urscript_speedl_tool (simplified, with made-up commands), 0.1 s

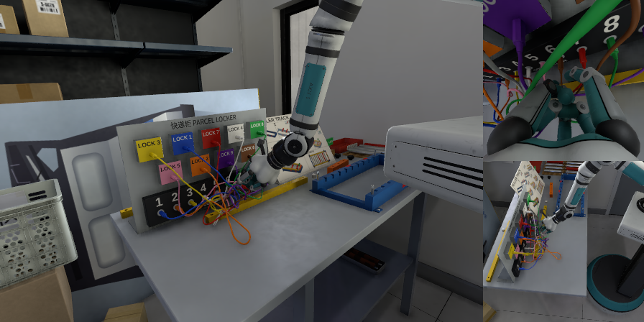R -12 302 788, -64 63 44, 53 78 -34, 26, tips 0 17 122, 16 -5 146, -15 -21 74, 13 -14 97, -15 -5 147. Base. Camera 386, -2 27 96, 100 7 0

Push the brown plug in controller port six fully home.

speedl(in_tool([-0.003, -0.011, 0.023, 0.00, 0.00, 0.00]), a=5)
rq_move(203)
set_thumb([0.000, -0.002, -0.011])
set_index([0.000, 0.000, 0.000])
set_middle([0.000, 0.000, 0.000])
set_ring([0.000, 0.000, 0.000])
set_little([0.000, 0.000, 0.000])
set_base([0.000, 0.000, 0.00])
